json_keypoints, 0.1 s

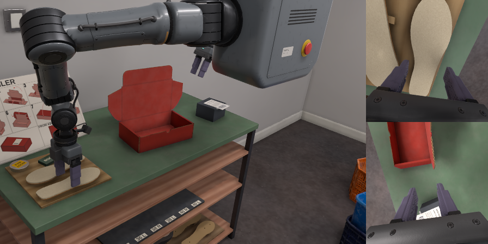R 487 -251 241, 3 38 -93, 100 -7 0, 40. L 328 457 53, -1 0 -100, -99 -11 1, 72. Base. Camera -555 872 707, 63 -65 -42, -68 -73 9
{"right": {"points": [483.4, -295.8, 352.0, 456.5, -248.3, 240.9, 516.8, -252.7, 240.9]}, "left": {"points": [329.1, 457.5, 173.5, 282.8, 452.2, 53.7, 373.9, 462.4, 53.2]}, "base": [0.0, 0.0, 0.000]}

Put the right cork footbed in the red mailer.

{"right": {"points": [483.4, -295.7, 351.7, 456.6, -248.1, 240.7, 516.8, -252.6, 240.7]}, "left": {"points": [330.1, 456.5, 173.5, 283.9, 451.2, 53.7, 374.9, 461.4, 53.2]}, "base": [-0.1, 0.0, 0.000]}
